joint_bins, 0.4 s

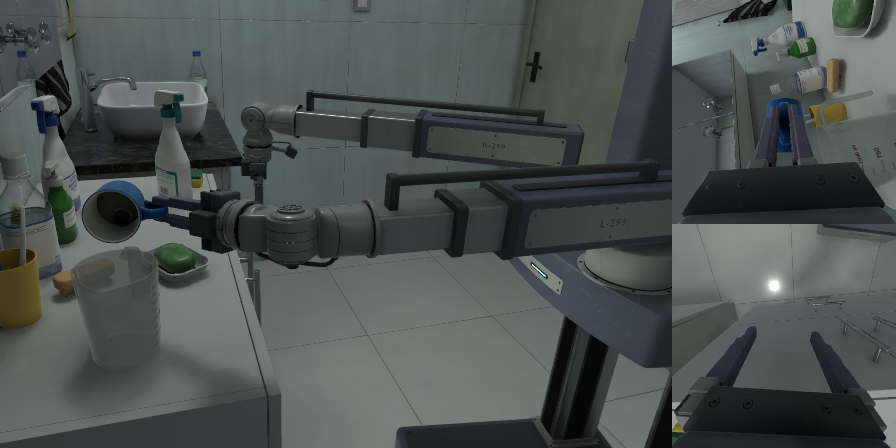R joints 23 97 137 0 -90 -23, 636 -414 824, 0 0 -100, 0 100 0, 80. L joints 8 53 86 83 -47 -4, 769 98 1040, 78 -62 -9, 2 17 -98, 13. Torso joints 573. Camera 612 869 1350, -12 -91 -40, -99 12 3

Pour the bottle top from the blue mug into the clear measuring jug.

128 128 128 128 128 128 255 132 129 129 146 122 172 1 128
